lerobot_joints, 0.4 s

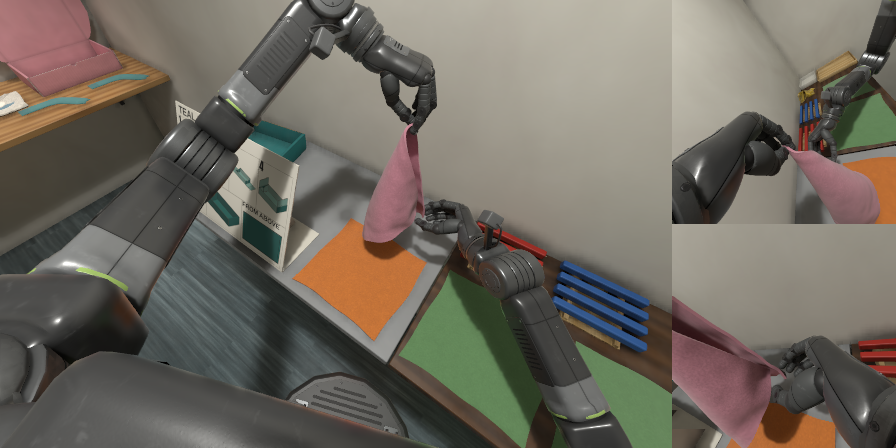R joints 12 26 -25 111 25 -41 78, 503 -81 953, 31 83 -47, 93 -36 0, 28, tips 16 29 123, 21 71 124, 4 73 124, -13 71 122, -27 74 110. L joints 77 16 -44 70 98 -86 -43, 518 -3 1170, -1 -26 -96, 5 96 -26, 0, tips 15 -54 119, 26 -55 125, 4 -51 123, -12 -50 122, -27 -52 109. Torso joints 358. Base. Head 14 52. Camera 68 18 1443, 59 15 -79, 24 -97 0
{"right_j1.pos": 11.8, "right_j2.pos": 26.0, "right_j3.pos": -24.6, "right_j4.pos": 111.4, "right_j5.pos": 24.6, "right_j6.pos": -41.2, "right_j7.pos": 77.9, "right_grip.pos": 30, "right_thumb_x.pos": 15.6, "right_thumb_y.pos": 28.7, "right_thumb_z.pos": 122.6, "right_index_x.pos": 20.7, "right_index_y.pos": 71.2, "right_index_z.pos": 124.4, "right_middle_x.pos": 3.9, "right_middle_y.pos": 73.2, "right_middle_z.pos": 124.5, "right_ring_x.pos": -12.7, "right_ring_y.pos": 71.5, "right_ring_z.pos": 121.8, "right_little_x.pos": -27.2, "right_little_y.pos": 73.9, "right_little_z.pos": 109.5, "left_j1.pos": 76.6, "left_j2.pos": 16.0, "left_j3.pos": -43.8, "left_j4.pos": 69.9, "left_j5.pos": 98.4, "left_j6.pos": -86.2, "left_j7.pos": -43.2, "left_grip.pos": 0, "left_thumb_x.pos": 15.3, "left_thumb_y.pos": -54.0, "left_thumb_z.pos": 118.7, "left_index_x.pos": 26.2, "left_index_y.pos": -55.3, "left_index_z.pos": 125.3, "left_middle_x.pos": 4.0, "left_middle_y.pos": -51.3, "left_middle_z.pos": 122.7, "left_ring_x.pos": -12.3, "left_ring_y.pos": -50.5, "left_ring_z.pos": 121.6, "left_little_x.pos": -27.4, "left_little_y.pos": -52.2, "left_little_z.pos": 109.2, "t1.pos": 358.4, "forward.pos": 0.0, "left.pos": 0.0, "turn_left.pos": 0.0, "pan.pos": 14.1, "tilt.pos": 52.1}

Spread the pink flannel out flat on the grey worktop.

{"right_j1.pos": 11.8, "right_j2.pos": 26.0, "right_j3.pos": -24.6, "right_j4.pos": 111.5, "right_j5.pos": 24.6, "right_j6.pos": -41.2, "right_j7.pos": 77.9, "right_grip.pos": 0, "right_thumb_x.pos": 18.3, "right_thumb_y.pos": 56.6, "right_thumb_z.pos": 113.0, "right_index_x.pos": 20.8, "right_index_y.pos": 51.6, "right_index_z.pos": 120.6, "right_middle_x.pos": 3.8, "right_middle_y.pos": 59.0, "right_middle_z.pos": 122.3, "right_ring_x.pos": -12.7, "right_ring_y.pos": 63.3, "right_ring_z.pos": 121.7, "right_little_x.pos": -27.2, "right_little_y.pos": 65.2, "right_little_z.pos": 109.5, "left_j1.pos": 76.6, "left_j2.pos": 16.0, "left_j3.pos": -43.8, "left_j4.pos": 69.9, "left_j5.pos": 98.4, "left_j6.pos": -86.2, "left_j7.pos": -43.2, "left_grip.pos": 0, "left_thumb_x.pos": 19.4, "left_thumb_y.pos": -71.7, "left_thumb_z.pos": 107.6, "left_index_x.pos": 20.2, "left_index_y.pos": -38.6, "left_index_z.pos": 117.7, "left_middle_x.pos": 4.5, "left_middle_y.pos": -46.5, "left_middle_z.pos": 120.4, "left_ring_x.pos": -12.3, "left_ring_y.pos": -50.4, "left_ring_z.pos": 121.7, "left_little_x.pos": -27.4, "left_little_y.pos": -52.8, "left_little_z.pos": 109.2, "t1.pos": 358.4, "forward.pos": 0.0, "left.pos": 0.1, "turn_left.pos": 0.0, "pan.pos": 14.1, "tilt.pos": 52.1}
